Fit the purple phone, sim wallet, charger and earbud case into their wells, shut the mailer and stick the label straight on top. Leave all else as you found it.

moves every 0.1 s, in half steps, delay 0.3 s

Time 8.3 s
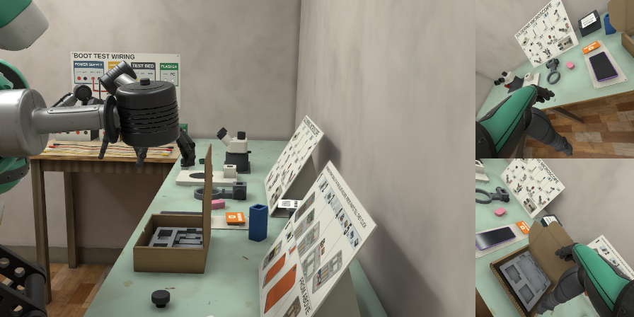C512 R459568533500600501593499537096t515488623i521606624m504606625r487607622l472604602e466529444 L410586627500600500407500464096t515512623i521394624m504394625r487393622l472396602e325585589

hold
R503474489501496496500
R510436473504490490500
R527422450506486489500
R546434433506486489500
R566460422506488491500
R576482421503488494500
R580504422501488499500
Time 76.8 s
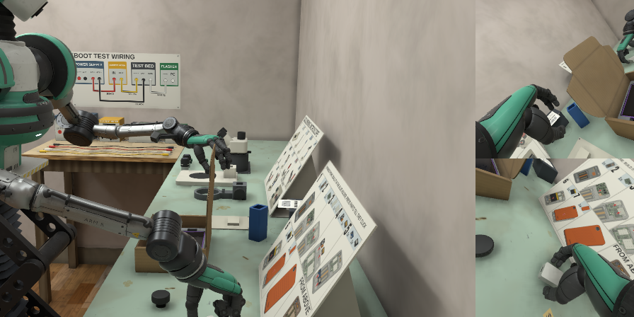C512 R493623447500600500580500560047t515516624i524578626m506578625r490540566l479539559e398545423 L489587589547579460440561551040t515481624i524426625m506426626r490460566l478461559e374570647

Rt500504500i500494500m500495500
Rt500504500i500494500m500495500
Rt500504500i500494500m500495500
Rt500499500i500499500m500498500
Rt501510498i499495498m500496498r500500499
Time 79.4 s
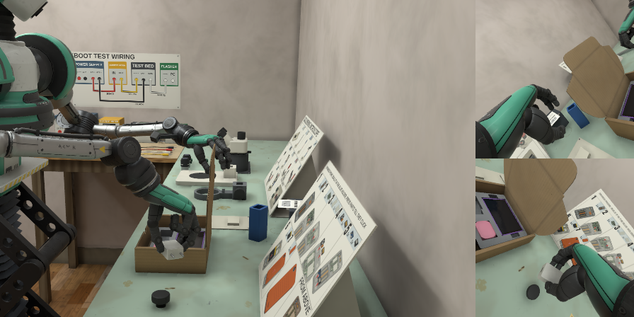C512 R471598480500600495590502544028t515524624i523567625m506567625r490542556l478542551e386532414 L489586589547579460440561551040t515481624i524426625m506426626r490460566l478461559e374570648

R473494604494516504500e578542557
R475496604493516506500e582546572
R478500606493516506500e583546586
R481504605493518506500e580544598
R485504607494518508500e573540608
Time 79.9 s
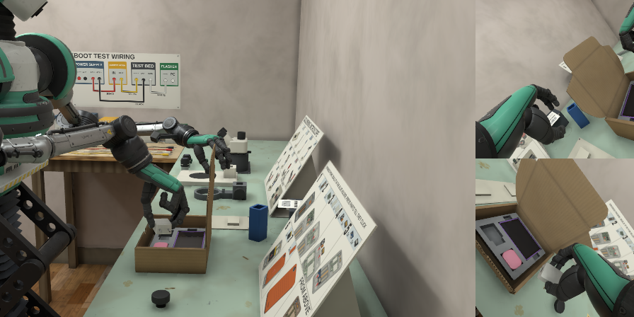C512 R462595507496600491595506530028t515524624i523567625m506567625r490542556l478542551e402542424 L489586589547579460440561551040t515481624i524426625m506426626r490460566l478461559e374570648

R485508607494518508500e564534615
R490516605494518508500e551528620
R493526602494520508500e537526621
R496544585494518508500e519526602
R499572554496514505500e501528568
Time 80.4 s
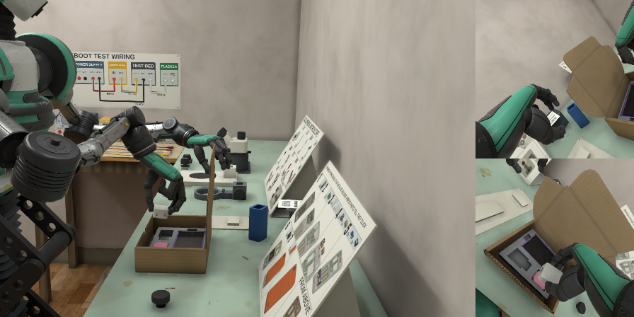C512 R458597534488598487598514514028t515524624i523567625m506567625r490542556l478542551e422553450 L489586589547579460440561551040t515481624i524426625m506426626r490460566l478461559e374570647

R502570525498508504500
R499540506
Rt501525492r500501500
hold
hold
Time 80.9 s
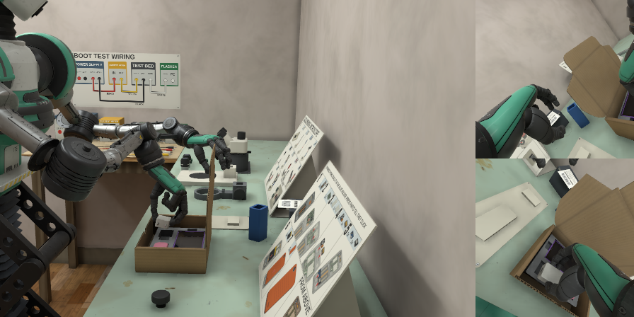C512 R457611550479597485598521500028t515524624i523567625m506567625r490542556l478542551e426560472 L489586589547579460440561551040t515481624i524426625m506426626r490460566l478461559e374570647

hold
L500500500
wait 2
R507506499500504500500
R513514499500506500500
R511516500
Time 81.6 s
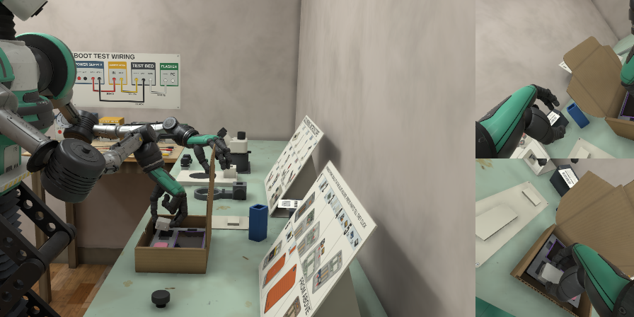C512 R457611550480597486598521501028t515524624i523567625m506568625r490543556l478542551e426560472 L489587589547579460440561551040t515481624i524426625m506426626r490460566l478461559e374570647

R504514500501502498500
R503508503
R505504504
R505500504
R505500504501500498500
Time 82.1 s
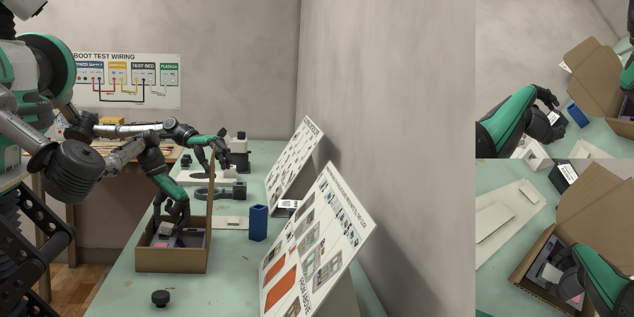C512 R459615550480597487598520498028t515524624i523567625m506568625r490543556l478542551e425561473 L489587589547579460440561551040t515481624i524426625m506426626r490460566l478461559e374570647

R500500500507502488500
R493502495514502478500
R490506493518502473500
R490508493518502473500
R493506495512500483500
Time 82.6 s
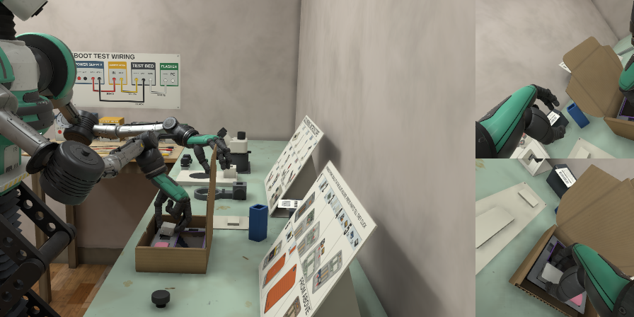C512 R460615551485598490599515498028t514524624i523567625m506568625r490543556l478542551e425562473 L489587589547579460440561551040t515481624i524426625m506426626r490460566l478461559e374570647

R496506498505500493500
hold
hold
hold
R498500499t501513497i500493499m500494498
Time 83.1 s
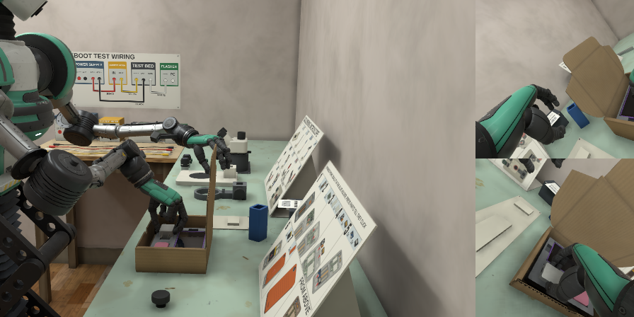C512 R459617550501600500600499498028t514524624i523567625m506568625r490543556l478542551e421565465 L489586589547579460440561551040t515481624i524426625m506426626r490460566l478461559e374570647

Rt500499500i500499500m500499500
Ri500501500m500501500
Rt500499500i500502500m500501500
Rt500499500i500502500m500502500
R500500500t500498500i500503500m500503500
Rt500496500i500505500m500505500r500498503l501498503
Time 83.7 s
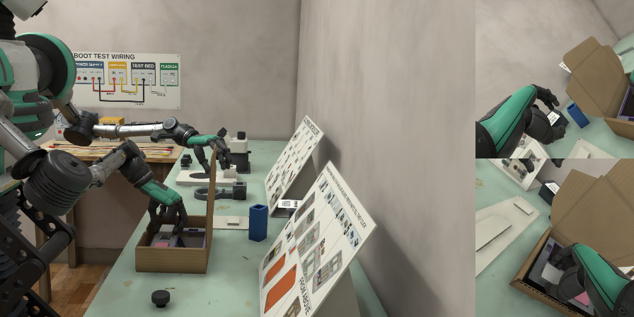C512 R459617550501600500600499498032t514522624i523569625m506569625r490543556l478542551e421565465 L489586589547579460440561551040t515481624i524426625m506426626r490460566l478461559e374570647

Rt500497500i500506500m500506500r500497504l500499503
Ri500505500m501505500r500498507l501498506
Rt501498500
Ri501500500m501502500r500500504l500499502
Rt501498500i500498500r500500502l500500502
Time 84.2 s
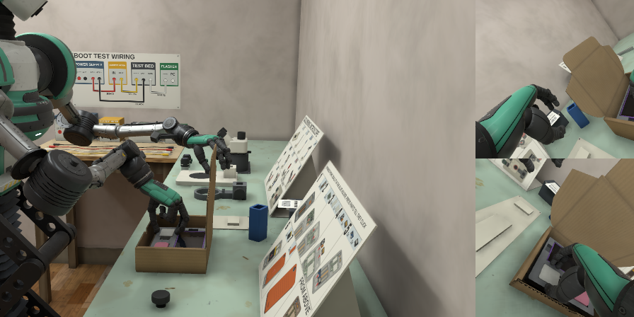C512 R459617550501600500600499498039t514520624i523574625m506574625r490541559l478541553e421565465 L489587589547579460440561551040t515481624i524426625m506426626r490460566l478461559e374570647

Rr500500502
Rt501497501m500499500r500500502
Rm500498500l501500501
hold
Rl500500501
Rm500498500
hold
Rm499498500
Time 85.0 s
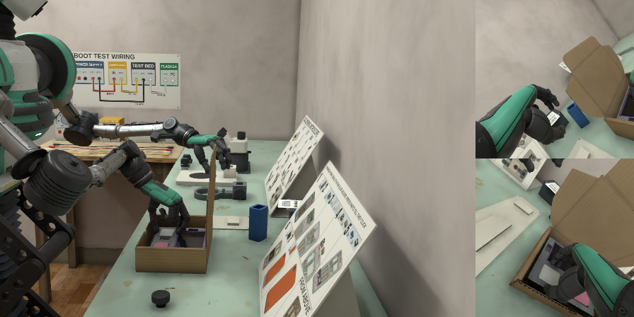C512 R459617550501600500600499498041t515518625i523574625m507576625r490540566l478540559e421565465 L489586589547579460440561551040t515481624i524426625m506426626r490460566l478461559e374570647

hold
Rt500499499m499498500
Rm500497500
R498478499e510490498
R500440500e517478496
R503430499t500501500m500500499
R500460500m500501500
R498490499m500502500
hold
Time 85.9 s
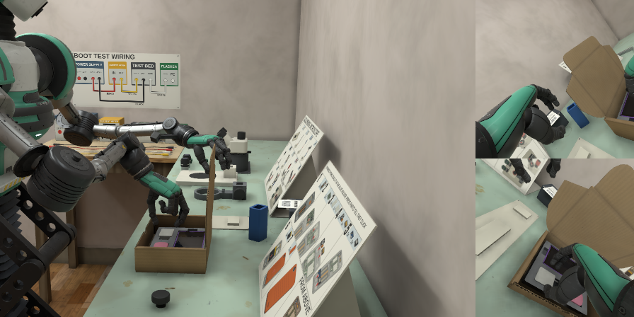C512 R459609550501600501600499498041t515517624i523574625m506573626r490540566l478540559e422563465 L489586589547579460440561551040t515481624i524426625m506426626r490460566l478461559e374570647

hold
Li499498500m500501499
Lt500507501i498491502m499509495
Lt500518502i496482502m499525477
Lt500525500i495475499m500527462
Lt500523497i494478496m501519459
Lt501514497i495487497m501507476
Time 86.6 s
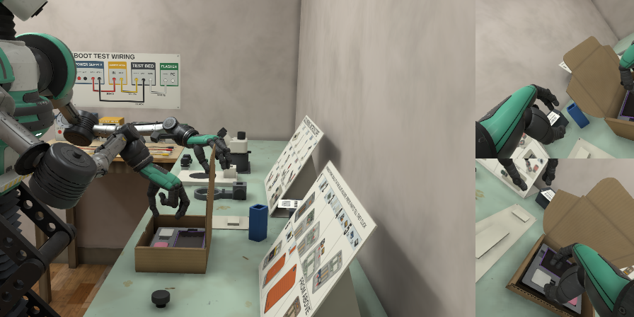C512 R459606550501600500600499498040t515519624i523574625m506575625r490540566l478540559e423561465 L489586589547579460440561551042t515482625i523423626m506428624r490460566l478461559e374570647

Lm501501488
Lt500503499m500500494
hold
hold
hold
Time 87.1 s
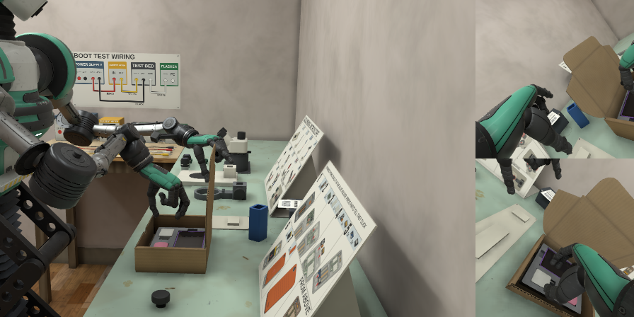C512 R459606550501600500600499498040t515519624i523574625m506575625r490540566l478540559e423561465 L489586589547579460440561551071t515511623i516395624m506456578r490460566l478461559e374570647

hold
Ri500501500
Rt499496501i499506501m500494497
Rt499486502i497516502m499479485
Rt500478501i496522501m499473469
Rt501477499i495524497m500477456
Rt500482497i494516496m501489469
hold
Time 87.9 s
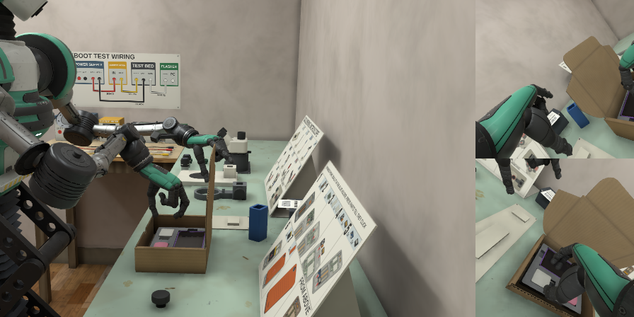C512 R459606550501600500600499498045t515514625i522581627m506566621r490540566l478540559e423561465 L489586589547579460440561551072t515512623i515395624m506456574r490460566l478461559e374570647

Rm501499494
Rm500500495
hold
hold
hold
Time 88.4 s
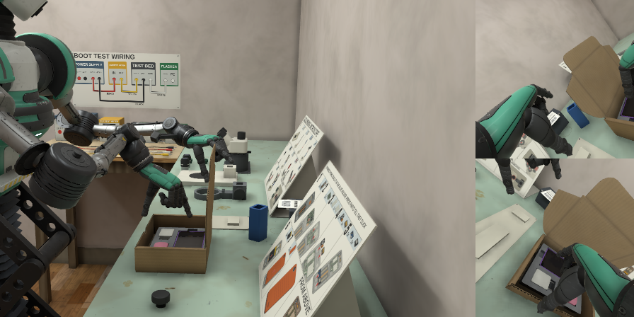C512 R459606550501600500600499498071t515489623i515605624m506543578r490540566l478540559e423561465 L489586589547579460440561551072t515512623i515395624m506456574r490460566l478461559e374570647

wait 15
R501484498496484498500t500506502i500498501 L500494504505514498500t500494502i500506502
R500470496493470497500t500512502i500493502 L501488507509528495500t500487502i500512502
R500464489491462496500t500516501i500489502 L502482510510534491500t500484501i500515501
R499468487491462496500t500511500i500488501 L501480507510536491500i500511500
R500468480491462496500t500508499i500488500 L501480507510536491500t500491499i500509499
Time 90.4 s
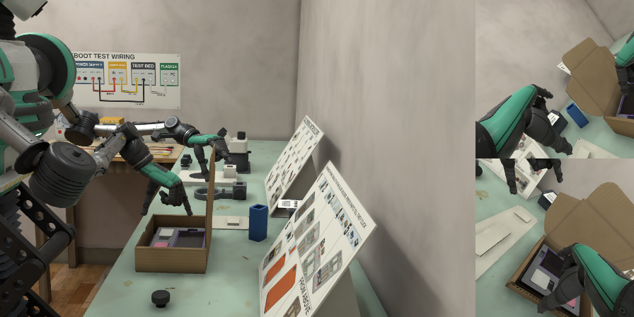C512 R459604550502600498600499505068t515491624i515605624m506543574r490540566l478540559e424560464 L489586589545579459444561556068t515510624i515398625m506456574r490460566l478461559e375570647

R498472475491462496500t500509500i500490500e500464454 L501480507510536491500t500490500i500511500
R499476471492462494500t500514500i500490500e494464447 L501480507508536491500t500486500i500512500
R500480470494462493500t500513500i500489500e488468447 L500478504508536491500t500488500i500512500
R502482466494462493500t500510500i500490500 L500478504509536489500t500490500i500512500
R500484465494462493500t500508500i500488500 L499478502511534490500t500492500i500505500
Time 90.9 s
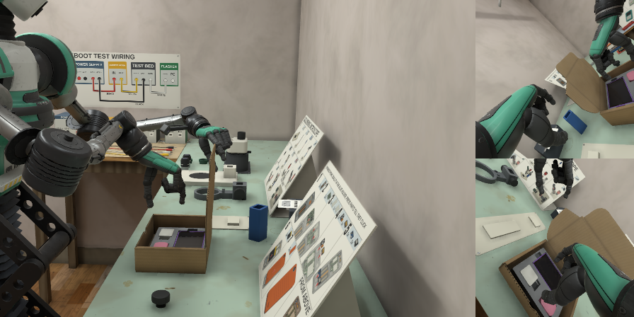C512 R459596545508599491592496539040t515509625i515586626m506543574r490540566l478540559e425553455 L489581591538580453470558576038t515490624i515418625m506456574r490460566l478461559e384569646

R501484463494462493500t500499500i500497500 L500478500511534490500t500493500i499505500
R501486463494464493500t501508498i501489498m500500498r500500499l501500499 L499480497509534489500t500499499i500505499
R503488462494464493500t501502500i500495500m500500501r500500501l501499500 L499482493510534487500t501491498i501514497m500500498r500499498l501500498
R503490462497462492500t500504500m500500501 L498484490512534488500t500501500i500501500m500500501r500500501l501500500
R504490460497462492500t500502500i500498500m500500501r500500501l500500501 L498484488513534486500t501492499i501506499m500500499r500500499l500500499
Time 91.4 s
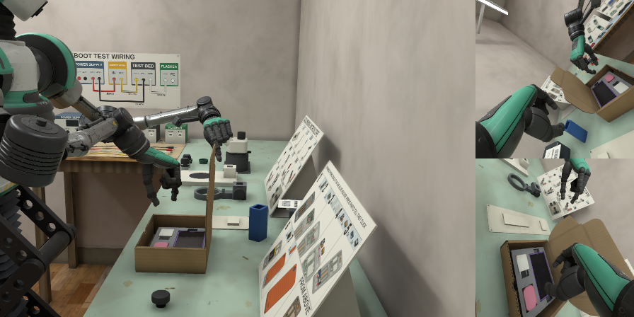C512 R459592536518598489573494568022t515521625i515573626m506543574r490540566l478540559e420545441 L489576592530581449502553585017t515475624i515430626m506456574r490460566l478461559e396565643

R504490460497462492500t501513497i502486496m500500498r500500497l500501498 L498488484511534485500t499502501i499494501m500500501r500500501l500500501
R506492461497462492500t500501500i499500500m500501500r500500499l500500501 L499492482511532485500l500500501
R506492461498462490500m500500501l500500501 L497494481512532483500i499495501
R508492460498462490500r500500501 L497496481510532482500
R508492460498462490500r500500501 L498498480510530482500
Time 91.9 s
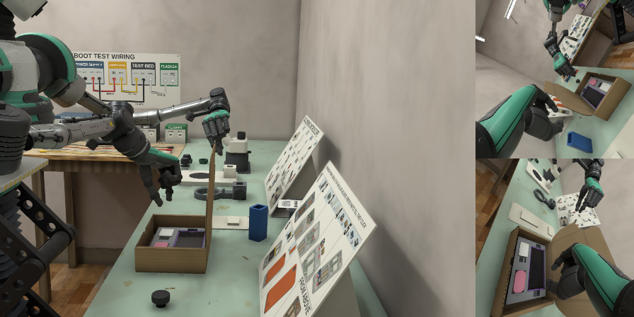C512 R461589526528596493545493589005t516531623i517560624m506543573r490540565l479540558e411537428 L488572589525582449535542584010t515471624i516436625m506456574r490460565l479461559e407560639

R508492460498462490500i500501500 L498500480511530481500
R511492459499462491500 L495502481509530478500
R513494460499462491500 L495504481508530477500
R515492461499462491500 L497504481505530478500
R515490461499462491500 L498506484505530478500
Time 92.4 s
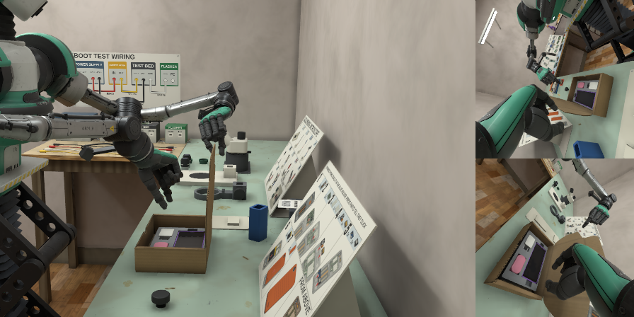C512 R463587516538592502512493599013t515527624i515567626m506543575r490540566l478539560e401530420 L488572584525582449563526573014t515474624i515433625m506456574r490460566l479461560e415557634

R517492461500462489500 L498508484504528476500
R518490462500462489500e498496499 L498508484502528475500e507492499
R519488465500462489500 L496508485501528478500e506488502
R522486468502460490500 L499504493499518487500
R526488470502460490500
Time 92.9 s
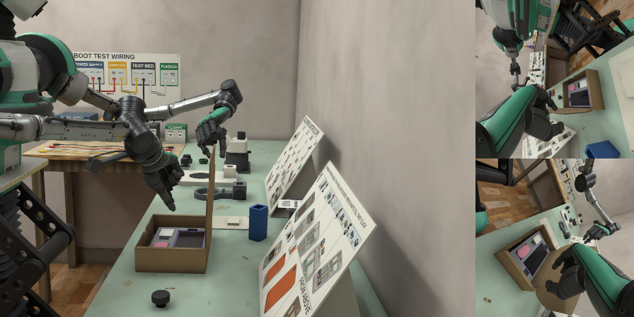C512 R467585506543589516478494597013t515527624i515567626m506543575r490540566l478539560e396529418 L487573579528579446584507554014t515474624i515433625m506456574r490460566l479461560e418556631

R528486471502462490500
R529484473502462490500
R531482479504462491500
R536482483505462489500
R536482487505464489500
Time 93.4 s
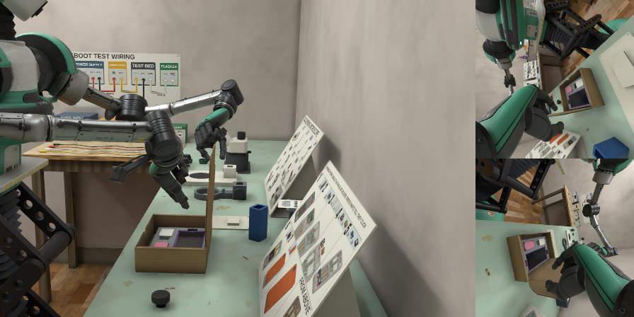C512 R474581498543584533445495583013t515527624i515567626m506543575r490540566l478539560e399529419 L487574577529576442589500545014t515474624i515433625m506456574r490460566l479461560e419554631

R536480492504464491500
R536480498504462491500
R533482503506464492500e553496544
R520490504502478494500
R508496501
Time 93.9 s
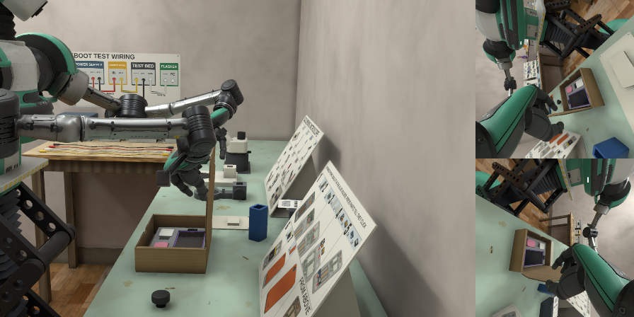C512 R482576495536579550420498560013t515527624i515567626m506543575r490540566l478539560e410531426 L487574577529576442589500545014t515474624i515433625m506456574r490460566l479461560e419554631

hold
hold
hold
hold
hold
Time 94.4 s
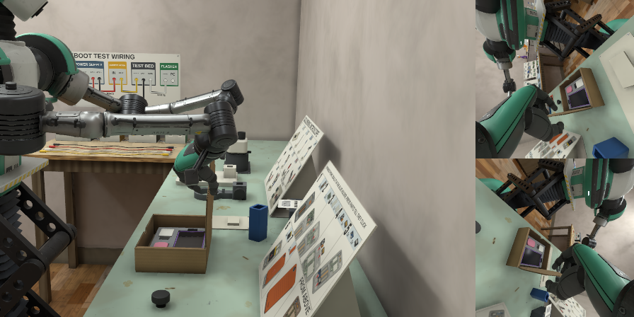C512 R486574495531577556412500548013t515527624i515567626m506543575r490540566l478539560e417531432 L487574578529576442589501545014t515474624i515433625m506456574r490460566l479461560e419554631

R497518516t500505500i500494500 L491518492501498498500t500495500i500505500
R493534532502498501500 L486536481
R494538534i500494500 L489540476503498499500t500495500i500505500
R497530527500500500500t500504500i501494500 L497530477t500496500i500505500
R498522519t500499500i501494500 L499522482t500496500i500505500
R499514513t500498500i501494500 L498514488t500496500i500505500
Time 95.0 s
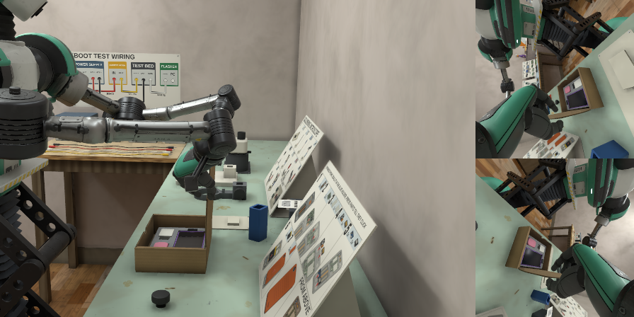C512 R485579500530577557412500548007t515531624i515562626m506543575r490540566l478539560e417532433 L485579575530577443589500546008t515470624i515437625m506456574r490460566l479461560e417556631

Ri501494500 Lt500496500i501505500
Rt500501500 L501500498t500495500i501505500
R500500500t500510498i501491497m500500499r500500499l500500499 Lt500495500i501506500
Rt502521493i503481491m500500497r500500497l501500497 Lt500498500
Rt503529488i505473485 Lt501489496i502511495m500500499r500500499l500500499
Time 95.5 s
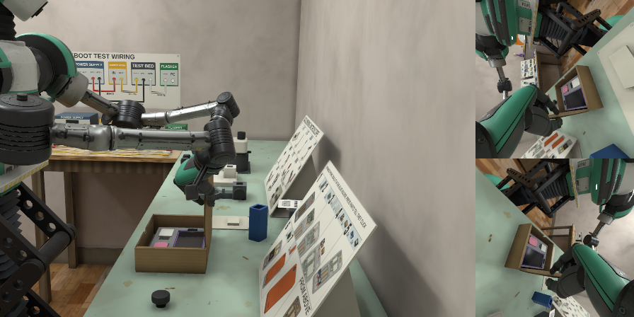C512 R485583503530577556412500548004t515530624i517554626m506543575r490540566l478539560e418535435 L485583572530577444589499546000t515464624i516444626m506456574r490460566l479461560e417559630

Rt504528488i505474485m500500497r500500497 Lt503478490i504521489m500500497r500500497l501500497
Rm500500497r500500497l501500497 Lt504470485i505528483
R498498499500504500500i505474485m500500497 L498498499498496499500m500500497r500500497l501499497
R494498499500516500500m500500497r500500497 L494498499498484499500m500500497r500500497l501500497
R488498502501530498500m500500497r500500497l500500498 L487498499500470500500i505527485m500500497l500500498
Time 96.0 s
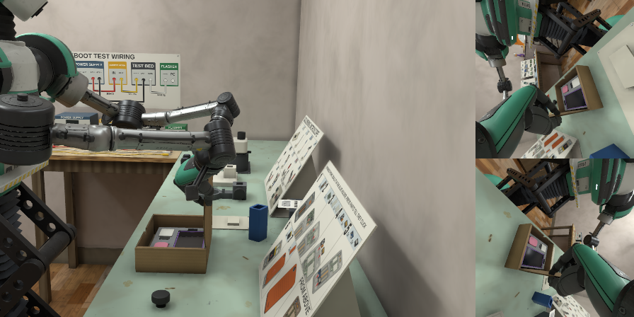C512 R485583503530577556412499548000t514537623i517549624m506543571r490540563l479539557e419535435 L485583572530577444589499546000t515461624i517448625m506456572r490460564l479461558e417559630

R486498503501538498500 L486498498500462500500m500500497r500500497l500500498
R485498504500540500500m500500497r500501497l500500498e456486460 L486498496500460500500
R487498505500540500500 L486498496498460499500t505473487m500500497r500499497l500499498
R487498505500538500500m500500497l500501498 L487498494499462497500
R486500507500538500500 L487498494501462498500e456504531
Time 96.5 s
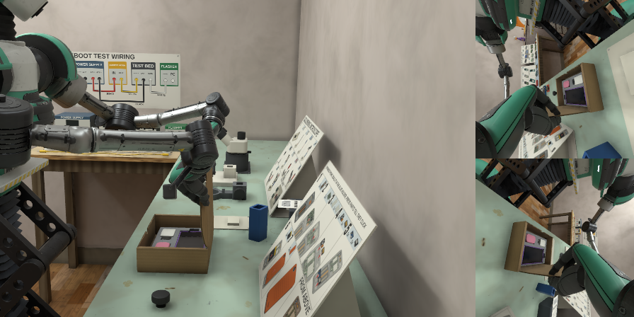C512 R483583504542577549424500565000t514537623i517549624m506543567r490540559l479539553e413535429 L483584571541577451577500564000t514460623i517448625m506456568r490460560l479461554e411562634

R487498510501540498500t506527488m500501498r499501499l500501499 L488498493500460500500t506472487m500500497r499499498l500499499
R487498510499540497500 L488498493500460500500
R490500509498540499500 L489498491499460497500
R490500509500538500500m500501500r500502499l500501499 L491498490499462497500m500499499r500498499l500499499
R491500511500538500500 L491498490501462498500
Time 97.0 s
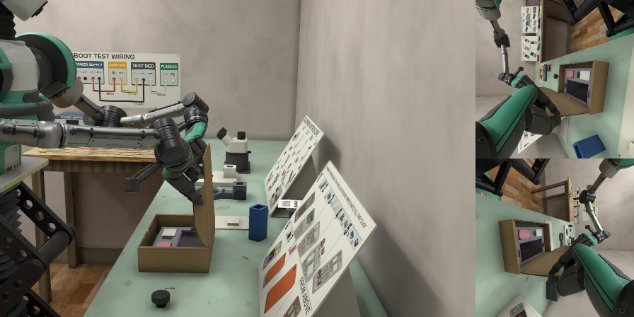C512 R481583505556577531452500587000t514537623i517549624m506544563r490541557l478541551e403532422 L481584570555577468550500587000t514460623i517448625m506456564r490459557l478459552e399564642

R490498513498540499500 L492498488500460500500
R489498515498540499500 L490498487500460500500
R490500518500538500500 L490498483500460500500
R491500522500538500500 L492498479503462499500
R494500528497534501500 L495498472501468498500
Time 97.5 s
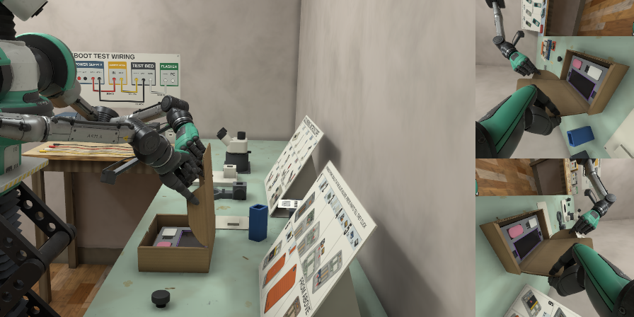C512 R479583507563577510484500599000t514537623i517549624m506545563r490543556l478542550e399528419 L479584568563577489517500598000t514460624i517448625m506455563r490457556l478458551e392566645

R500498530498526499500t506527487i505476486 L498498469500474500500t506471486i505526486
R501498522500514500500 L500498476500486500500
R500500511500506500500
hold
hold
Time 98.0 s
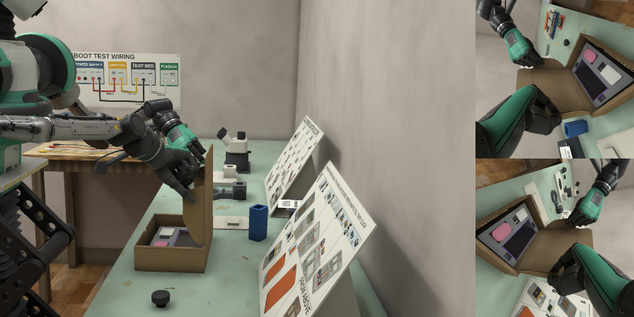C512 R478583512564577492512500599000t516537623i517548624m506545563r490543556l478542550e402531421 L478584563564577507489500599000t516461624i517449625m506455563r490457556l478458551e391570641

Rt503520492i504481490 L495498496t503479491i504520490
R499500502498498499500t501507498i501493497 L496498494499502502500t501492497i501507497
Rt500499500i500501500 L496498494t500501500i500499500
R499500502t500499500i500501500 Lt500501500i500499500
Rt500499500i500502500 Lt500501500i500498500
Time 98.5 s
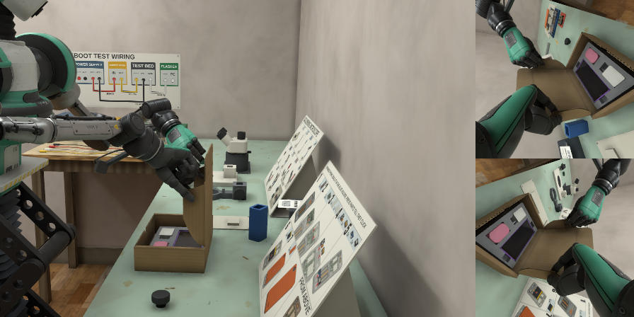C512 R478583513563577491514500599000t516537623i517549624m506545563r490543556l478542550e403531422 L478583562564576508488500599000t517460624i517448625m506455563r490457556l478458551e392571640

Rt501500499i500503500 Lt500500499i500497500
R502500501t501497499i499508500m500499502r500499501l500499501 Lt500503499i499493500m500500502r500501501l500501501
Rt500490500i498516501m500501504r500499502l500499503 Lt500509499i499487501r500501502l500500503
Rt500490500i498515501m500500505r500498506l501498506 Lt499510499i498487501m500501507r500502506l500501504
R497496501t500492500m500499503r500499504l501500504 L498496499t499508499m500503506r500501504l501502506
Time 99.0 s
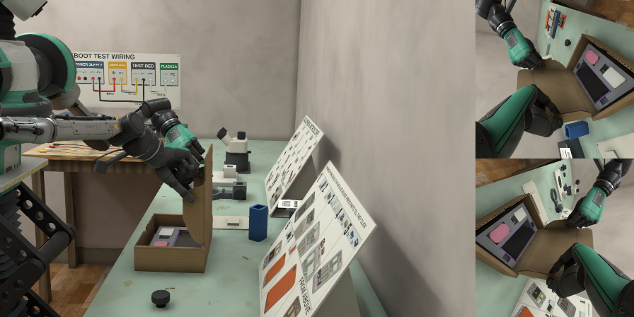C512 R478583513564576491513500599002t516531624i517551624m506545563r490543556l478542550e403531422 L477583562564577507489500599001t516467625i517446625m506455563r490457556l478458551e392571639

R485482504t500496500m500497505r500498504l501500502 L486482496t499504499m500501507r500503504
R473466506502502501500i500502500m500498504r500498504l500500502 L475466493497498501500m500500505r500502504l500501502
R472458503510508507500m500500505 L471458496489492504500t499499500l500500502
R480458500519514511500t500503500m500500502r500500502 L478458499482486512500t500496500
R493464497525518513500t500504500m500500502r500501502l500500502 L491466505476482516500t500496501m500500501r500499501
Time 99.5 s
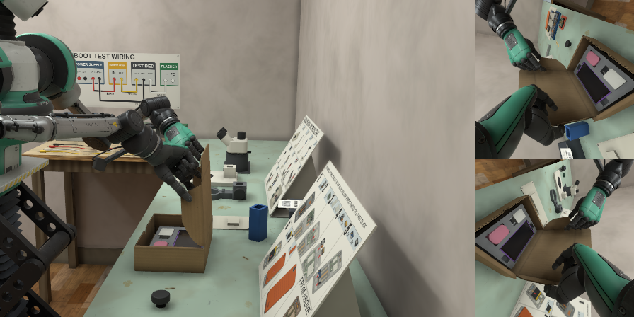C512 R476581514564577492513500599023t515518624i515567625m506543570r490540561l478540555e403531422 L476581561564577507489500599021t515481624i515432626m507457571r490460562l478461557e392571640

R501474492526520516500t500505500m500500501 L501472507471480516500t500496501r500499501
R506480492528522516500t500506500 L505480509471480516500t500497501r500499501
R506482492529522514500m500501501 L507482509472480514500
R506482492529520514500 L507482509472480514500r500500501l501501501
R507480490529520514500l501499501 L507482509471480516500e489518484
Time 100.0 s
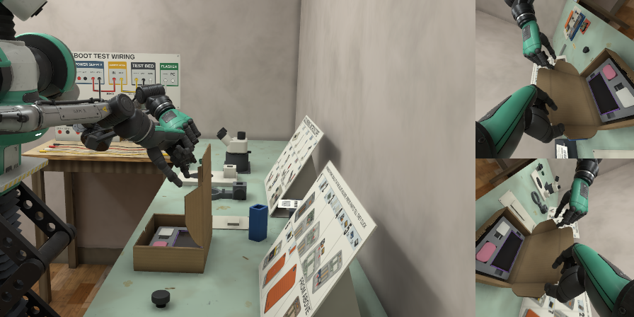C512 R473572513554584499528484595019t515522624i515569625m506543574r490540565l478540559e399529419 L472572561554584499474517595017t515476624i515432626m507457574r490460565l478460559e391572640

R507482490529520514500 L507482509473480517500
R507484490529520514500 L507484509473480517500
R507484490528520516500e487492494 L507484509472478514500
R508484491528520516500e489492495 L507484509472478514500
R508482492529522514500 L508484508472480514500
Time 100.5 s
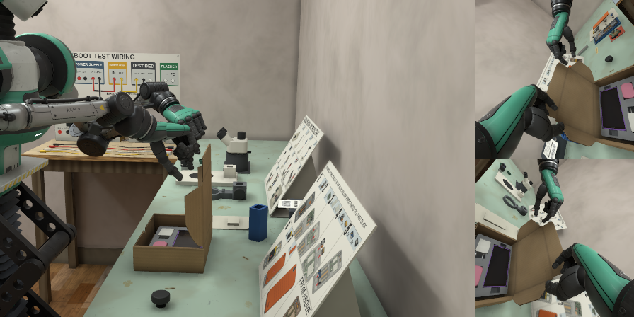C512 R474567512544589513548465581016t515525624i515569625m506544574r490540566l479539560e394528417 L474568563543589486454535582016t515475625i515432626m507457574r490460566l479461560e388575637

R507484494529522514500 L508484506471480516500
R511486496529520514500 L509486504471480516500
R512488497527520514500 L512486503474480515500
R513488499527520514500 L513488501474480515500
R514488502528520516500 L514488497472480514500
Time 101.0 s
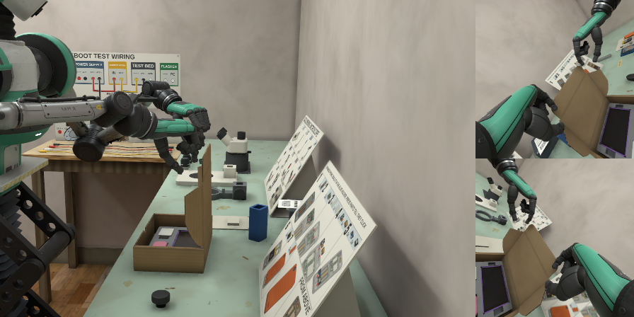C512 R475563510535589529567455559016t515525624i515569625m506544574r490540566l479539560e391528415 L475564565534589470435545561016t515475625i515432626m507457574r490460566l479461560e386579633

R515488504528520516500 L517490496471480516500
R517490507529520514500 L518490495471480516500
R518490508529522514500 L517490492472480514500
R518490508529522514500 L517490490474478515500
R518492510529520514500 L517492490473478517500
